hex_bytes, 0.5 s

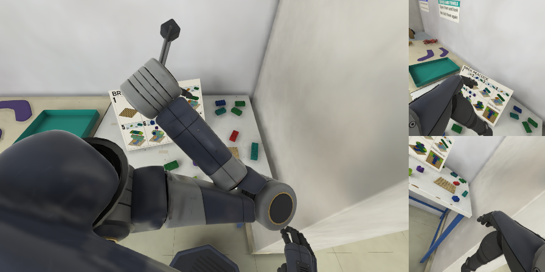R 245 633 63, 10 94 33, 26 -34 90, 96, tips 15 -12 123, 21 106 124, 4 106 125, -13 107 122, -28 104 102. L -96 281 409, 37 68 63, 87 -2 -49, 96, tips 15 12 123, 24 -105 124, 6 -106 125, -10 -40 66, -22 -39 60. Base. Head 33 50. Camera 711, 0 77 64, 100 0 0

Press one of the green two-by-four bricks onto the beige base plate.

8058048018008008000008008008008008008008008008008008008008008008007FF7F58047FB7FF7FB000800800800800800800800800800800800800800800800A9DF2A5F7800800
